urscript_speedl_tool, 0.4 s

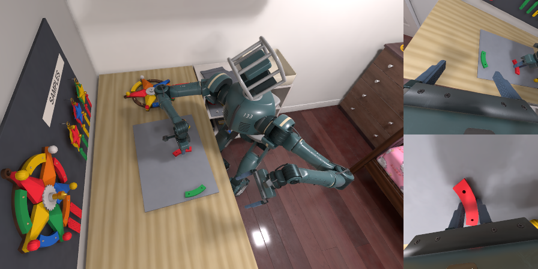R -59 1057 663, 1 100 1, -39 -1 92, 28. L 218 864 344, -76 64 -10, -24 -13 96, 110. Base. Camera 1077, 4 81 59, 100 -5 0

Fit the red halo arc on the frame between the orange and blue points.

speedl(in_tool([0.000, 0.037, -0.118, 0.03, -0.01, 0.02]), a=5) # right
rq_move(255) # right
speedl(in_tool([0.000, 0.000, 0.000, 0.00, 0.00, 0.00]), a=5) # left
rq_move(0) # left
set_base([0.000, 0.000, 0.000])
